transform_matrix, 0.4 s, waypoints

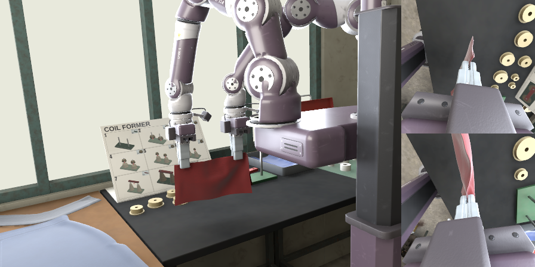R 299 161 185, -1 0 -100, 100 -2 -1, 2. L 309 336 186, 1 1 -100, 100 -1 1, 2. Base. Camera -644 688 460, 90 -39 -18, -41 -91 -7
right matrix: 0.020 1.000 -0.006 0.299 1.000 -0.020 0.001 0.161 0.000 -0.006 -1.000 0.185; gripper: 0.002
left matrix: 0.012 1.000 0.010 0.309 1.000 -0.012 0.009 0.336 0.010 0.010 -1.000 0.186; gripper: 0.002
base: 0.000 0.000 0.000

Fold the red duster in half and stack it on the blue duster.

right matrix: 0.098 0.995 -0.007 0.295 0.995 -0.098 -0.002 0.088 -0.003 -0.007 -1.000 0.188; gripper: 0.001
left matrix: 0.092 0.996 0.013 0.319 0.996 -0.092 -0.002 0.262 -0.001 0.013 -1.000 0.188; gripper: 0.000
